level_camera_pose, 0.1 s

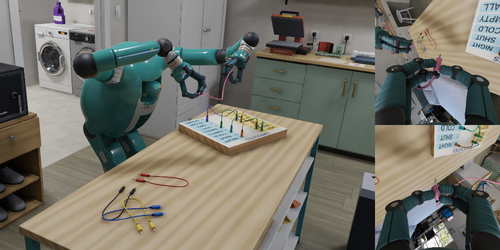R 73 422 1471, 65 76 0, 59 -50 64, 5, tips 0 -13 130, 12 10 130, -12 10 130. L 202 390 1609, -43 68 -60, 58 71 39, 1, tips 0 12 130, 12 -10 132, -12 -3 129. Base. Camera 705, 2 35 94, 100 -6 0
R518605618565576500559450564005t500500500i500500500m500500500 L551597652457568440558571539001t500500500i500500500m500500500 B500500500

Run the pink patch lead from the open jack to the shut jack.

R518607620556580480567470568000t500516489i500487492m500488492 L551598652457567440558571539000t500494496i500508496
